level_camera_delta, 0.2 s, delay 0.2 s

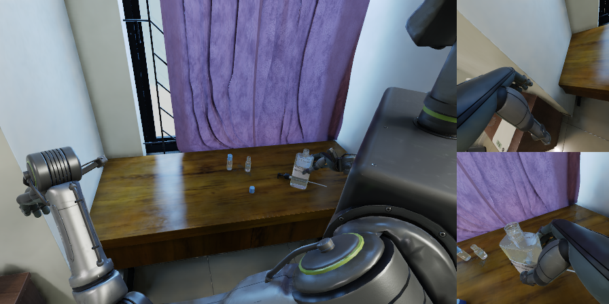R 419 759 1059, -69 68 24, 32 -1 95, 72, tips 18 11 148, 25 101 149, 4 101 149, -15 102 144, -33 104 130. L -402 526 476, 0 100 0, 84 0 -54, 114, tips 18 13 147, 25 -124 148, 5 -124 149, -15 -125 145, -33 -123 122. Camera 1638, 2 54 84, 100 -4 0

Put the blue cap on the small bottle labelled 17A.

R546447485500500500508t500495500i500504500m500504500r500504500l500504500 L500500500500500500500
